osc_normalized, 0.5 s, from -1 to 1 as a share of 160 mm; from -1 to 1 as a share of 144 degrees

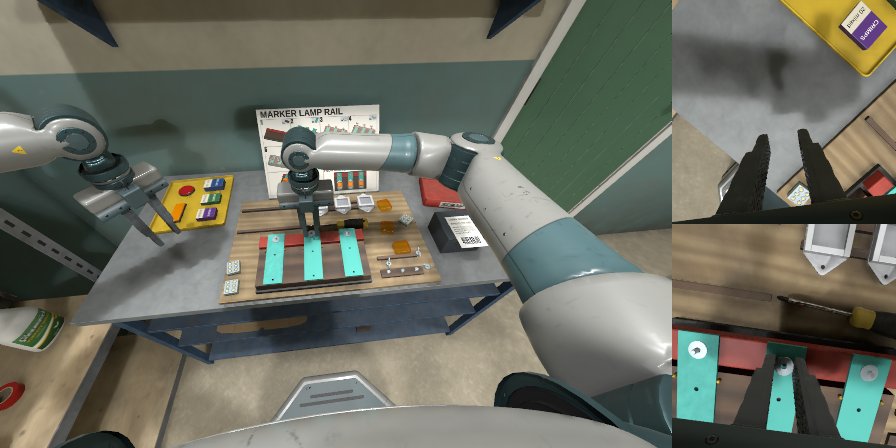R 545 19 79, 0 0 -100, -1 -100 0, 21. L 517 368 148, 0 0 -100, 78 -62 0, 33. Base. Camera 133 -7 580, 65 -7 -76, -11 -99 0

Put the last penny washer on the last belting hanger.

[-0.001, -0.001, -0.063, 0.000, 0.000, 0.000, 0.72, 0.000, 0.000, 0.000, 0.000, 0.000, 0.000, 0.48, 0.000, 0.000, 0.000]
